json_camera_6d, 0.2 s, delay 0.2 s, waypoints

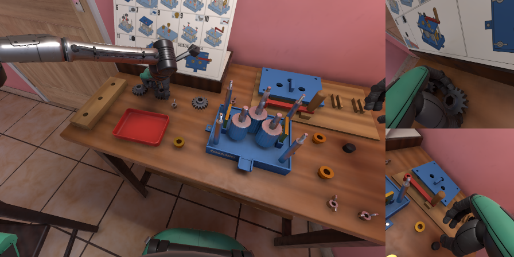R 386 -36 353, 1 58 82, 7 -81 58, 18, tips 15 30 124, 24 64 125, 6 63 125, -10 40 66, -21 39 60. L -114 -136 629, 1 57 82, 59 66 -47, 45, tips 15 -15 125, 24 -75 125, 6 -75 125, -9 -41 64, -21 -39 58. Base. Head 6 46. Camera 1266, -2 -58 -81
{"right": {"position": [0.386, -0.036, 0.353], "rotation": [-0.998, -0.049, 0.050, 0.069, -0.814, 0.577], "gripper": 0.018, "thumb": [0.015, 0.030, 0.124], "index": [0.024, 0.064, 0.125], "middle": [0.006, 0.063, 0.125], "ring": [-0.010, 0.040, 0.066], "little": [-0.021, 0.039, 0.060]}, "left": {"position": [-0.114, -0.136, 0.629], "rotation": [0.810, -0.486, 0.329, 0.587, 0.660, -0.469], "gripper": 0.045, "thumb": [0.015, -0.015, 0.125], "index": [0.024, -0.075, 0.125], "middle": [0.006, -0.075, 0.125], "ring": [-0.009, -0.041, 0.064], "little": [-0.021, -0.039, 0.058]}, "base": [0.000, 0.000, 0.000], "head": [0.111, 0.804]}

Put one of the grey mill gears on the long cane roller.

{"right": {"position": [0.386, -0.036, 0.353], "rotation": [-0.998, -0.049, 0.050, 0.069, -0.814, 0.577], "gripper": 0.018, "thumb": [0.014, 0.030, 0.124], "index": [0.023, 0.063, 0.125], "middle": [0.006, 0.063, 0.125], "ring": [-0.010, 0.040, 0.066], "little": [-0.022, 0.039, 0.059]}, "left": {"position": [-0.114, -0.138, 0.628], "rotation": [0.808, -0.486, 0.332, 0.589, 0.659, -0.468], "gripper": 0.029, "thumb": [0.016, -0.032, 0.122], "index": [0.023, -0.065, 0.124], "middle": [0.006, -0.064, 0.123], "ring": [-0.010, -0.041, 0.061], "little": [-0.021, -0.040, 0.056]}, "base": [0.000, 0.000, 0.001], "head": [0.111, 0.803]}
